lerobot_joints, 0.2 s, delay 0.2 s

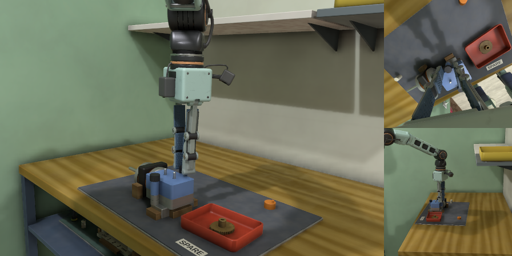R joints 11 37 42 90 -27 63 -126, 535 161 97, 0 0 -100, -29 -96 0, 28. Torso joints 302. Base. Camera 95 -313 288, 68 71 -19, 72 -69 3
{"j1.pos": 11.0, "j2.pos": 36.9, "j3.pos": 41.5, "j4.pos": 90.4, "j5.pos": -26.6, "j6.pos": 62.9, "j7.pos": -125.8, "grip.pos": 20, "t1.pos": 301.6, "forward.pos": 0.0, "left.pos": 0.0, "turn_left.pos": 0.0}

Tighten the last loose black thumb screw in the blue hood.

{"j1.pos": 13.0, "j2.pos": 38.0, "j3.pos": 44.9, "j4.pos": 90.5, "j5.pos": -29.1, "j6.pos": 63.7, "j7.pos": -140.0, "grip.pos": 20, "t1.pos": 301.6, "forward.pos": 0.0, "left.pos": 0.0, "turn_left.pos": 0.0}
